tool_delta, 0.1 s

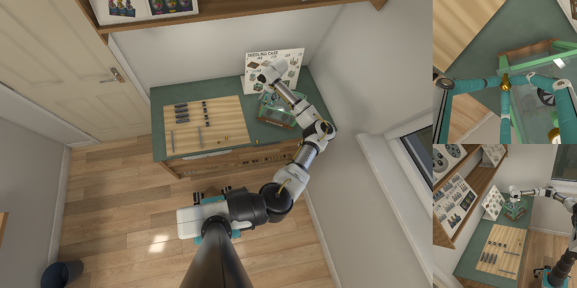R 313 946 652, 6 100 1, 91 -6 42, 13, tips 0 -12 197, 11 7 197, -11 8 197. Base. Camera 1160, 0 93 36, 100 0 0

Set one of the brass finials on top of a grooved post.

R500500503500500500487t500512496i488492495m512491495 B500500500
